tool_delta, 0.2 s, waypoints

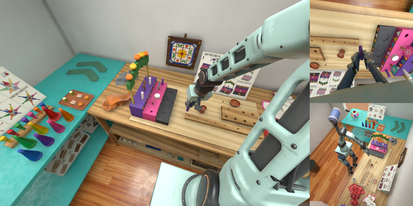R 203 557 422, -1 96 28, -100 0 -4, 15. Base. Camera 751, 0 79 62, 100 0 0

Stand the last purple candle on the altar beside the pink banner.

R487600498496500489485 B500500500
